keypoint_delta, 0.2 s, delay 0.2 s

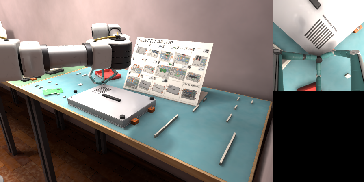R -181 395 1000, 0 100 0, -93 0 37, 13, tips 0 -11 164, 12 6 166, -12 8 166. Base. Camera 418, 0 39 92, 100 1 0

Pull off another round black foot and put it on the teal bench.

R477487512488500505511500496t500505499i489495493m511495494 B500500500
